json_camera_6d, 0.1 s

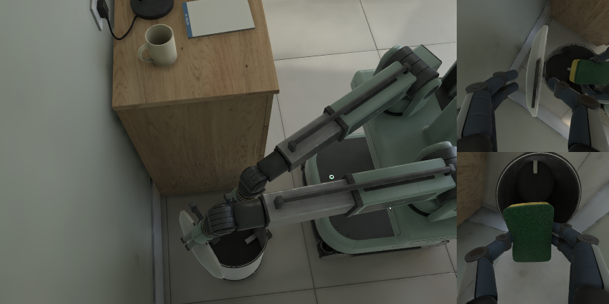R 21 211 1289, -20 55 81, 59 73 -35, 48, tips 0 -35 146, 12 31 147, -12 31 147. L -86 243 1143, -29 34 90, 79 -45 42, 48, tips 0 34 146, 12 -32 147, -12 -32 147. Camera 1735, -2 -43 -90
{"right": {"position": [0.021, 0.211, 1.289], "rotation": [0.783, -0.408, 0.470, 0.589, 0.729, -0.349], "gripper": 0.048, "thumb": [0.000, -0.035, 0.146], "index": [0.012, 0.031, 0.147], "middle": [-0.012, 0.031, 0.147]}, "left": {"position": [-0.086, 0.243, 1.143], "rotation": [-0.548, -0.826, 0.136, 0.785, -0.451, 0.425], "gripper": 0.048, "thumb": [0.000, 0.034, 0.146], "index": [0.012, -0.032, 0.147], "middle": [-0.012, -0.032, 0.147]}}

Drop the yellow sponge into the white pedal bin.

{"right": {"position": [0.024, 0.247, 1.337], "rotation": [0.784, -0.406, 0.469, 0.589, 0.726, -0.355], "gripper": 0.033, "thumb": [0.000, -0.030, 0.145], "index": [0.012, 0.027, 0.147], "middle": [-0.012, 0.027, 0.147]}, "left": {"position": [-0.087, 0.243, 1.143], "rotation": [-0.548, -0.826, 0.136, 0.785, -0.451, 0.424], "gripper": 0.049, "thumb": [0.000, 0.034, 0.146], "index": [0.012, -0.032, 0.147], "middle": [-0.012, -0.032, 0.147]}}
